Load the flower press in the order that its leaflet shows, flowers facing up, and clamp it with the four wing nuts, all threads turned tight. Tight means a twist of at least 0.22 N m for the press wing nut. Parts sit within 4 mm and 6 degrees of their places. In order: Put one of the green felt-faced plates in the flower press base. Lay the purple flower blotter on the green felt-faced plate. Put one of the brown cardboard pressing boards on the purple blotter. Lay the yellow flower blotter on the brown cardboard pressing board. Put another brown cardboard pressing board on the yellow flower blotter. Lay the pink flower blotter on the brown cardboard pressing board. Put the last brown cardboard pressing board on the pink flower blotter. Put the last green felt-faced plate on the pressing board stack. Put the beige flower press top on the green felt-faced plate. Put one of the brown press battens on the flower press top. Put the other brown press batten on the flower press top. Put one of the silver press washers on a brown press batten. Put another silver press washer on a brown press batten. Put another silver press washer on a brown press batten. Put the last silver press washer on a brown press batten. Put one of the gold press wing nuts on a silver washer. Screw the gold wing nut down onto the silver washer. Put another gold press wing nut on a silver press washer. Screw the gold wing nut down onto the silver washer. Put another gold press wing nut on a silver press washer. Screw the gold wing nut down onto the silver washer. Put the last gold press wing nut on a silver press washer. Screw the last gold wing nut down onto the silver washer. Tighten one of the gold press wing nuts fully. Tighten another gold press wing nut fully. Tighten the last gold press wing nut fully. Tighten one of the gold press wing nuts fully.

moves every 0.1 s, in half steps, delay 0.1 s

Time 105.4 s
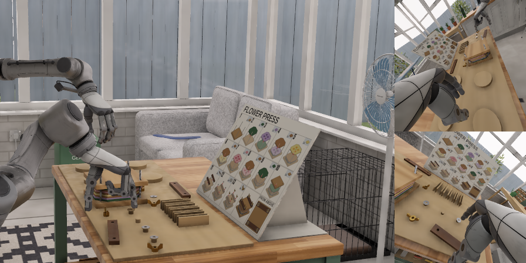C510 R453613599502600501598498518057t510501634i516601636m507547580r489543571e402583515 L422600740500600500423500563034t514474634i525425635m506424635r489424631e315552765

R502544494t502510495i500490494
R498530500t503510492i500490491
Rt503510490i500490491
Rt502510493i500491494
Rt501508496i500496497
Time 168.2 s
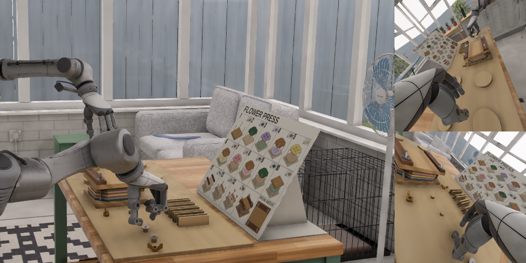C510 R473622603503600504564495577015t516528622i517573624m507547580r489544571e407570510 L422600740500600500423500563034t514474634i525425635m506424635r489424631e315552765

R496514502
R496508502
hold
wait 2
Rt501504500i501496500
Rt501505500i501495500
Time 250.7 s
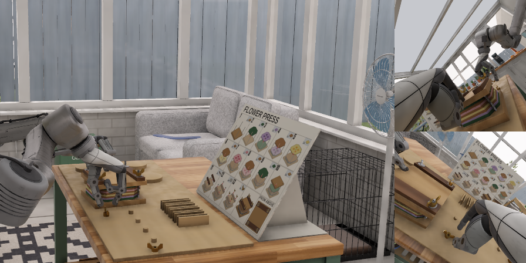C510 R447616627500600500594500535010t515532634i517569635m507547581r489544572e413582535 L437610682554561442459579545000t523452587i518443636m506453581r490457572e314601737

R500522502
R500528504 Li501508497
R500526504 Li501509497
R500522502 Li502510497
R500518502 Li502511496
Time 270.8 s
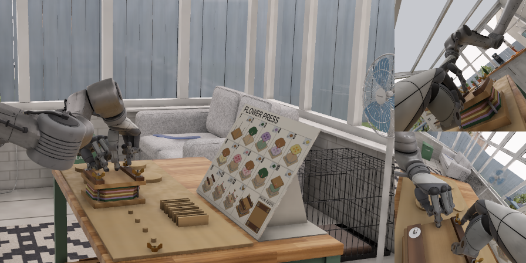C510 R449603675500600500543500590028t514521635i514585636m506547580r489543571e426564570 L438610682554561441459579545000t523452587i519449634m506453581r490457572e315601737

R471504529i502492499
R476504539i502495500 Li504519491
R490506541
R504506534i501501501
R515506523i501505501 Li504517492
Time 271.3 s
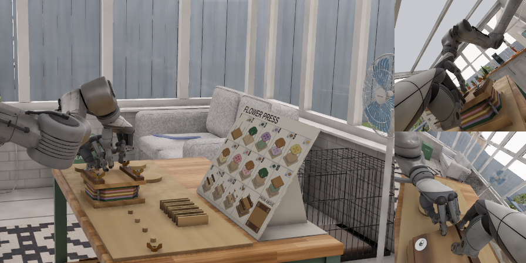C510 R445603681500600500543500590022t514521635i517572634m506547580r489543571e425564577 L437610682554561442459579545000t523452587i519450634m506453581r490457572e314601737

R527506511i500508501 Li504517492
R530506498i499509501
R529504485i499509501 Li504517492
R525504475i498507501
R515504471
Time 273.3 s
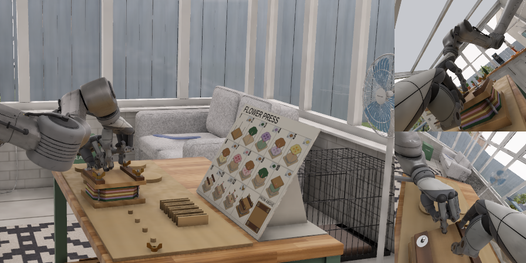C510 R445603680500600500543500590022t514521635i517572635m506547580r489543571e425565575 L437610682554561442459579545000t523452587i519449634m506453581r490457572e314601737

R519506521i500507501
R526504509i499508501
R530504497i499508501
R524500495i499507500 Li504518492
R516496499i498506500
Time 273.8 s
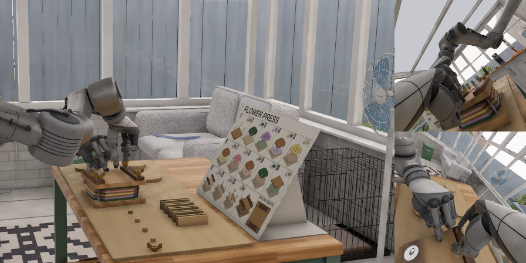C510 R450604682500600500542500591025t514522635i518579636m506547580r489543571e425564577 L437610682554561442459579545000t523452587i518448634m506453581r490457572e314601737

R508484502i498503500 Li504518492
R502468502e512478465
R500470502i499498500e512478465
Ri500497500
R500500504i500497500
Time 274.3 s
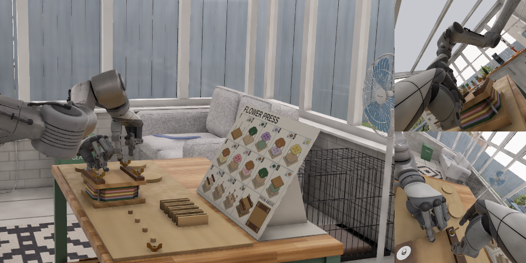C510 R451598682500600500542500591028t514521635i516584636m506547580r489543571e426560577 L437610682554561442459579545000t523452587i519449634m506453581r490457572e314601737

Ri500497500
hold
hold
R505504482500498500500t500503500i500497500
R512504459500496500500t501506500i500493500 Li503517493
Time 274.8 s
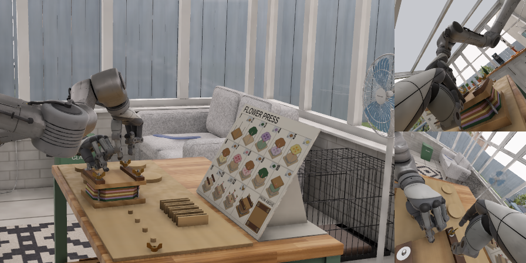C510 R451598681500600500542500591026t514522635i516581636m506547580r489543571e427560576 L437610682554561441459579545000t523452587i519449634m506453581r490457572e314601737

R521504433500494500500t501506500
R528506415500492500500t501506500i500493500 Li503516493
R529508406498490500500t501505500i500493500 Li503515494
R529510404498490502500t501508498i501491498m500500499r500500499
R529516406498490502500t500501499i500497499m501500500r500500501
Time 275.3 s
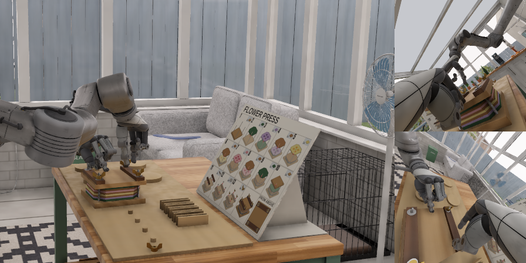C510 R458598658501600500535500594010t515531634i517569636m506547580r489543571e427559554 L438610682554561442459579545000t523452587i519449634m506453581r490457572e314601737

R529524406500490502500t500501500m500500501r500500501
R527530407500492502500m500500501 Li503514494
R527534409498492500500t500500501e477488397
R527532409498490500500r500500499
R527530407498490502500
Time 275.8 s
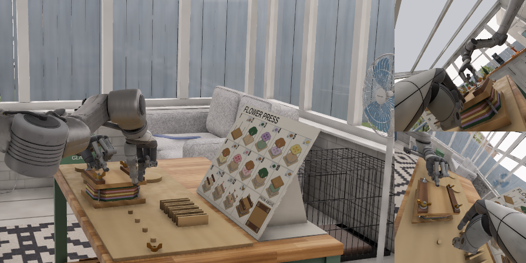C510 R466605632501600500526500596010t515532635i517569635m507547581r489543572e423557532 L438610682554561442459579545000t523452587i519449634m506453581r490457572e314601737

R529526406498492502500
R529522406500492500500
R527520407500490500500 Li503513495
R527518407498490502500
R527518405498492502500
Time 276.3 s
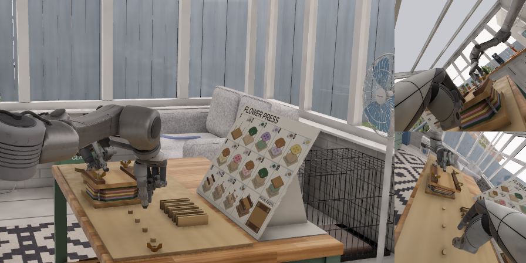C510 R474611605500600500518500598010t515532635i517569635m507547581r489543571e417554516 L438610682554561442459579545000t523452587i518448634m506453581r490457572e314601737

R529514406498492500500 Li503514494
R527514405498490500500
R527512407498490500500 Li503515493
R526520413498492502500 Li503516493
R520524427498494502500e487504485
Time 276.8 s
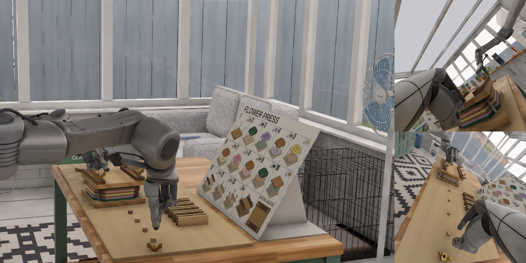C510 R482615579500600500509500600010t515532635i517569635m507547581r489543571e412552507 L437610682554561442459579545000t523452587i518447635m506453581r490457572e314601737

R512518459e494504492
Li503517492
hold
Li503518492
R498506502 Li503515494
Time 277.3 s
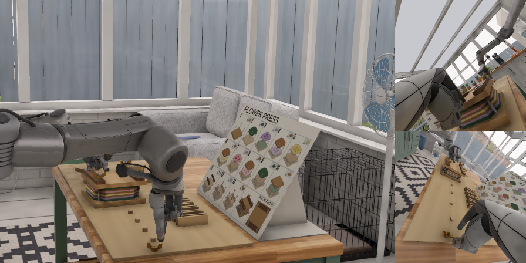C510 R483617573500600500508500600010t515532635i517569635m507547581r489543571e411551506 L438610682554561441459580545000t523452587i518447635m506453581r490457572e314602737

R496520502500498500500
R496534504 Li504518492
R496532504498498500500
R498522502
R498512502
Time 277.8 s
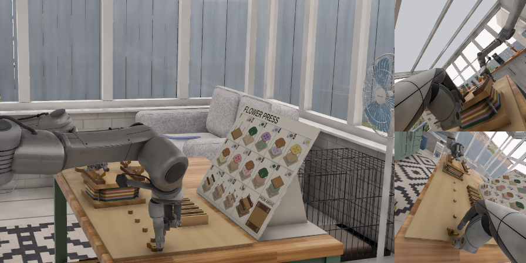C510 R483623573500600500507500600010t515532635i517569635m507547581r489543571e411555507 L438610682554561442459579545000t523452587i518448635m506453581r490457572e314601737

hold
R498502504
Li504518492
Rt501503500
Rt501506500i500497501
Rt501506500
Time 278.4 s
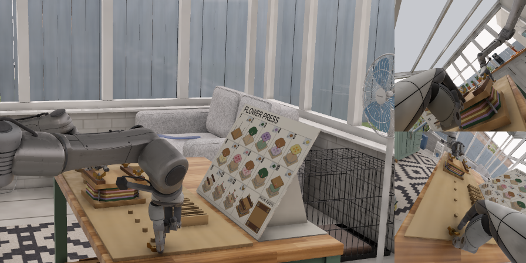C510 R483623574500600500507500600007t516535635i517569635m507547581r489543571e411555507 L438610682554561442459580545000t523452587i518448635m506453581r490457572e314601737

Rt501506500i500495500
Rt501505500i501494500
Rt501505500i501494500 Li504519492
Rt501505500i501494500
Rt501505500i501493500
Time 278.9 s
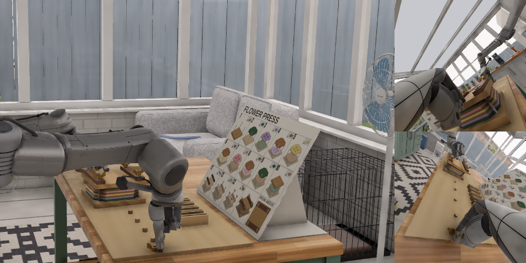C510 R483623574500600500507500600000t517542635i518561636m507547581r489543571e411555507 L438610682554561442459580545000t523452587i519449634m506453581r490457572e314601737

Rt501505498i501494498m500500499
Rt502515493i503484493m500500497r500500498 Li504518492
Rt503525488i505475488m500500496r500500497
Rt503528487i504473486r500500497 Li504517492
Rt503527488i505474487m500500497r500500497 Li503516493
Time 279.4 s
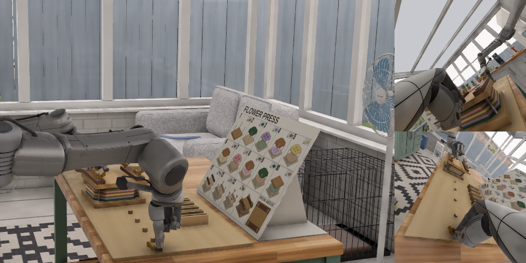C510 R483623574500600500507500600000t518545634i518558635m507547577r489543568e411555507 L438610682554561442459580545000t523452587i519449634m506453581r490457572e314601737

Rt503526488m500500497r500500497
Rt503526488m500500497r500500497
R496500502t503526488m500500497r500501497
R496498502t503526488m500500497r500501497
Rt502526488m500500497r500501497
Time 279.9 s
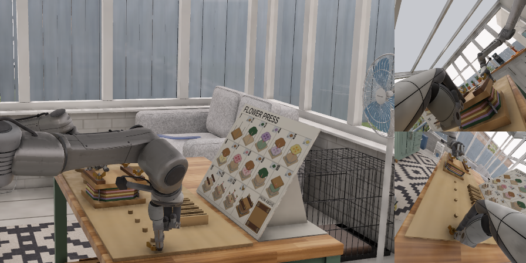C510 R483623574500600500507500600000t518545634i518558635m507547572r489544564e411555507 L438610682554561442459579545000t523452587i519448635m506453581r490457572e314601737

Rt502526488m500500497
Rt502526488m500500497r500501498
Rt502526488m500501498 Li503516492
R498496502t502526488m500501498r500501499
R498486502t502526488m500501499r500501499 Li503517492
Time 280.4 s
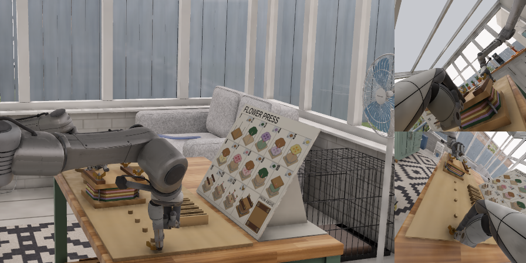C510 R483622574500600500507500600000t518545634i518558635m507548568r489546561e411555507 L438610682554561442459579545000t523452587i519447635m506453581r490457572e314601737

R498474504t502526488 Li503516493
R496464506t502526488 Li503515493
R485464525500504500500t502526488 Li503517493
R467476560502510500500t502526488
R452490586502512500500t502526488e498498496
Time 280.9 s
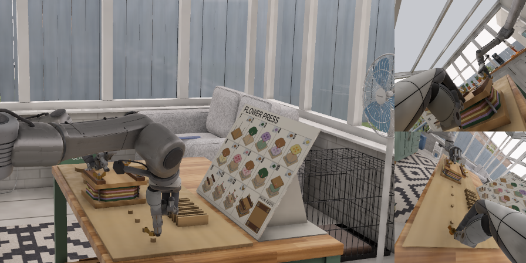C510 R480614579500600500510500599000t518545634i518558635m507549568r489546560e411551505 L437610682554561442459579545000t523452587i518447635m506453581r490457572e314602737

R447498597502514500500t502526488e498506500 Li504519492
R445496599502514500500t502526488
R445494599504514500500t502526488 Li504517492
R445490597504514500500t502526488 Li504518492
R445484597504514502500t502526488 Li504517492
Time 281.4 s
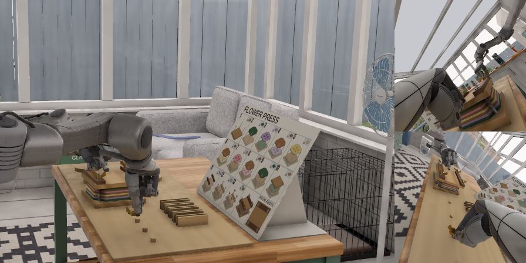C510 R466612605501600502523497597000t518545634i518558635m507549568r489546560e413555510 L438610682554561441459580545000t523452587i518448635m506453581r490457572e314601737

R445480597502514500500t502526488
R445478595502514500500t502526488
R447474595504514500500t502526488
R447470593504512500500t502526488 Li504519491
R447468593502512500500t502526488
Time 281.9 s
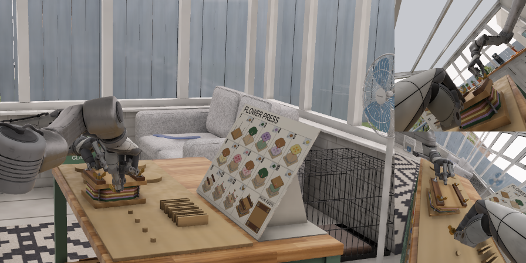C510 R452604630501600505536495593000t518545634i518558635m507549568r489546560e418563525 L438610682554561441459580545000t523452587i518448635m506453581r490457572e314601737

R449468595502514500500t502526488
R449474595502514500500t502526488 Li504520491
R447482595502514500500t502526488
R447490597502514498500t502526488 Li504520491
R447498597504514498500t502526488 Li504519491
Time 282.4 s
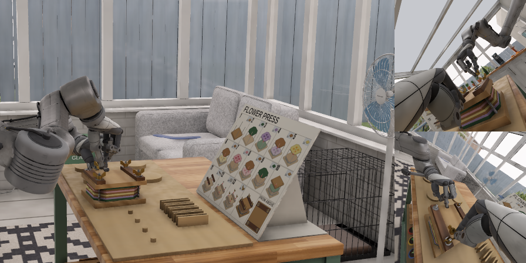C510 R438597655502600507548493587000t518545634i518558635m507549568r489546560e423570549 L438610682554561442459580545000t523452587i519448634m506453581r490457572e315601737

R450506591504512498500t502526488e495524552
R458514576502510498500t502526488i505473486
R471514552502508500500t502526488
R487508525t502526488
Rt502526488
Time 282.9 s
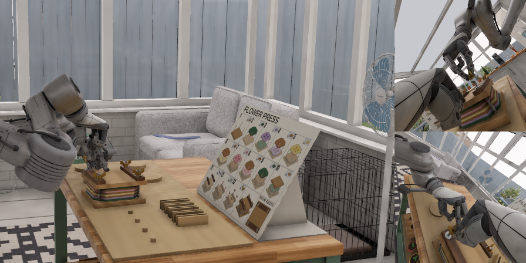C510 R429599672503600508556491583000t518545634i519558635m507549568r489546560e421575567 L438610682554561441459580545000t523452587i518448635m506453581r490457572e315601737

Rt502526488
Rt502526488 Li504520491
Rt502526488
Rt502526488
R500506504t502526488 Li504519491
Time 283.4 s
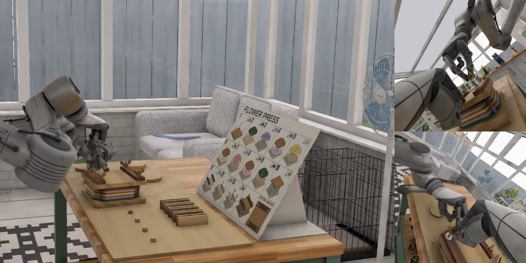C510 R429599672504600509555491583000t518545634i519558635m507549568r489546560e421575567 L438610682554561442459580545000t523452587i519448634m506453581r490457572e315601737

Rt502526488
Rt502526488
R500502502t502526488
Rt502526488
Rt502526488
R502504500500500498500t502526488
R502504498502500496500t502526488 Li504520491
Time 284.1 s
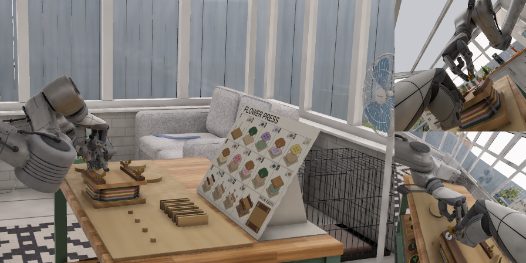C510 R429599672504600509555491583000t518545634i519558635m507549568r489546560e421575566 L438610682554561442459580545000t523452587i518448635m506453581r490457572e315601737

R502502500502500496500t502526488
Rt502526488
Rt502526488 Li504519491
Rt502526488
Rt502526488
R498506504t502526488
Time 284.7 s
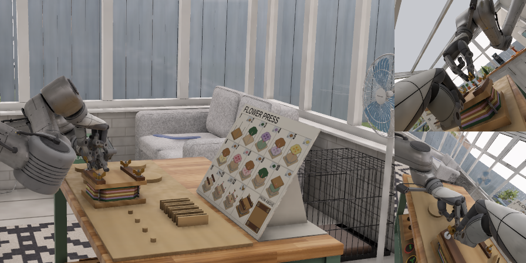C510 R430599671506599510555489583000t518545634i519558635m507549568r489546560e421576565 L438610682554561441459579545000t523452587i518448635m506453581r490457572e315601737

R498510504500502500500t502526488
R498514504t502526488
R500516504t502526488
R500518504t502526488
R500516502t502526488
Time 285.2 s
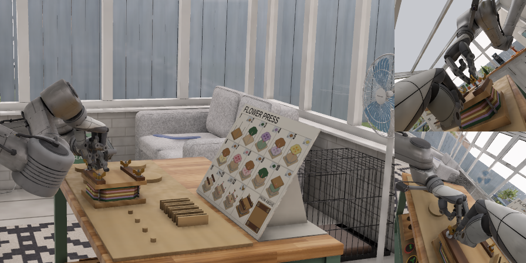C510 R429602672506599509556489582000t518545634i519558635m507549568r489546560e420577566 L438610682554561442459580545000t523452587i518448635m506453581r490457572e315601737

R498510502t503526488
Rt503526488
R500506504t503525488
Rt503525488
R500504502500498500500t502520492i503480491
R500504502498490500500t501507498i501493498
R500504500496482502500t500499500i501500500
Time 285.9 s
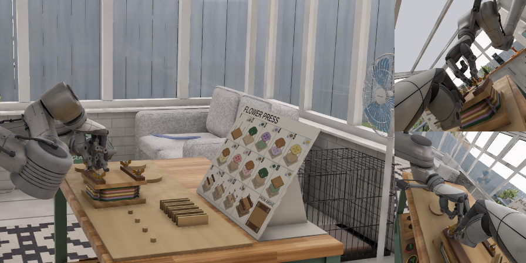C510 R429603672506599510554489583000t518545634i518558635m507548568r489546560e420577565 L438610682554561441459580545000t523452587i518448635m506453581r490457572e315601737

R500504496496478502500i501500500
R500504496496478502500t500499500i500500499
R500504496496478502500t500498500
R500502496496478502500t500496500i500500499 Li504520490
R502502496496478502500t499492500i499503499m500499503r500499503
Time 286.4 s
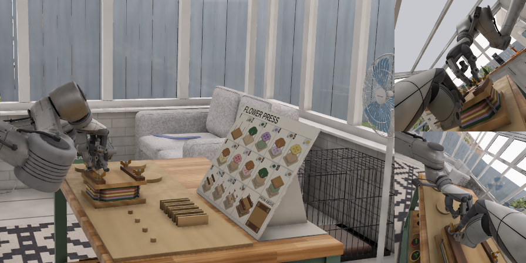C510 R429603670503600507537492593000t517543634i518564636m507548568r489546560e423572561 L438610682554561441459580545000t523452587i518448635m506453581r490457572e315601737

R504502496494476500500t498489500i498507498m500497505r500499506
R504500496494476500500t498488500i498511498m500499508r500499507 Li505521490
R504498496496478502500t498488500i499514498m500500505r500499506 Li505522489
R504500496496478502500t498489500i499511500m500500503r500499505
R504500498496478502500i500504501m500500502r500499504 Li505521490
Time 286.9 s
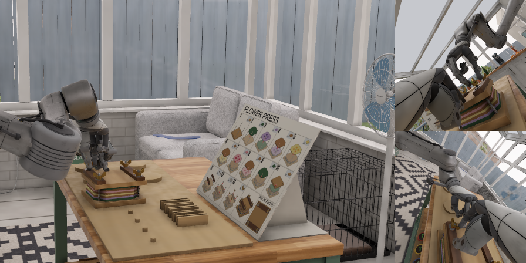C510 R430603668502600503516497599019t515527634i516579634m507547576r489545568e426565559 L438610682554561441459580545000t523452587i519448634m506453581r490457572e315601737

R504500498496478502500m500500504
R506502496496480502500
R503502488496488502500
R497502482
R485502483500498500500
